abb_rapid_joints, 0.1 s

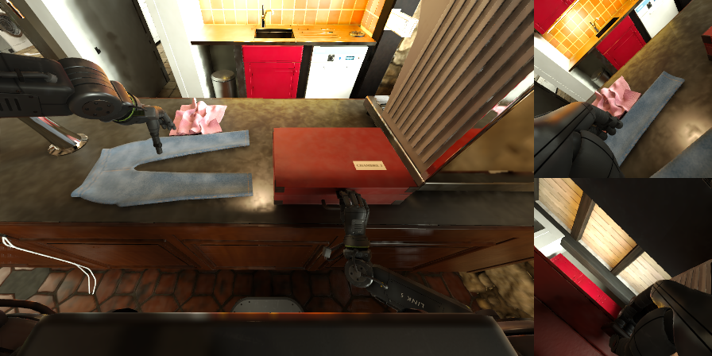R joints -11 55 -45 120 -98 -67 123, 418 -230 85, 97 -1 -25, 25 0 97, 5, tips 13 33 102, 17 51 105, 3 51 105, -11 50 102, -23 48 92. L joints -27 130 22 117 83 -41 60, 514 278 234, 0 0 -100, -100 0 0, 81, tips 13 10 103, 18 -89 104, 3 -90 105, -11 -90 102, -24 -88 86. Torso joints 848. Base. Head 0 52. Camera 127 1 551, 62 0 -79, 0 -100 0
T_ROB_R: MoveAbsJ [-10.7,55.2,-45.3,120.4,-97.9,-67.2,123.4], vmax, fine, tool0;
T_ROB_R: g_MoveTo 4.9;
T_ROB_R: Set_thumb [13.0,33.3,102.3];
T_ROB_R: Set_index [17.2,50.7,105.1];
T_ROB_R: Set_middle [3.1,51.1,105.2];
T_ROB_R: Set_ring [-10.9,50.2,102.3];
T_ROB_R: Set_little [-23.0,47.8,91.7];
T_ROB_L: MoveAbsJ [-27.0,129.8,22.0,117.4,83.4,-40.7,60.0], vmax, fine, tool0;
T_ROB_L: g_MoveTo 80.6;
T_ROB_L: Set_thumb [12.6,10.3,103.3];
T_ROB_L: Set_index [17.7,-89.0,104.3];
T_ROB_L: Set_middle [3.3,-89.5,105.3];
T_ROB_L: Set_ring [-10.6,-90.1,102.1];
T_ROB_L: Set_little [-23.7,-87.9,85.7];
Set_torso [847.8];
Set_base [0.0,0.0,0.0];
Set_head [0.1,51.9];

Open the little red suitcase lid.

T_ROB_R: MoveAbsJ [-10.1,55.0,-45.0,120.5,-97.1,-66.5,123.0], vmax, fine, tool0;
T_ROB_R: g_MoveTo 5.4;
T_ROB_R: Set_thumb [13.0,30.3,103.3];
T_ROB_R: Set_index [17.2,48.7,105.1];
T_ROB_R: Set_middle [3.1,50.1,105.2];
T_ROB_R: Set_ring [-10.0,49.2,102.3];
T_ROB_R: Set_little [-22.7,47.4,91.6];
T_ROB_L: MoveAbsJ [-27.2,129.9,22.1,117.2,83.5,-40.6,59.9], vmax, fine, tool0;
Set_base [-0.1,0.0,0.0];
